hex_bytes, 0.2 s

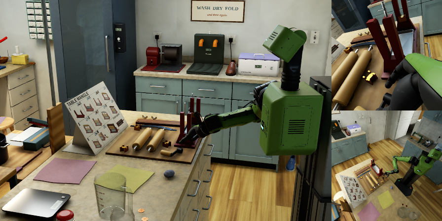R 79 797 1791, -76 65 8, 24 17 95, 26, tips 14 18 124, 15 75 126, 7 44 74, -10 40 66. Base. Camera 889, 0 34 94, 100 1 0

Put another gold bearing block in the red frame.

7FD8037FE800800800B9C8008008008008008008008008008008008008008008A6
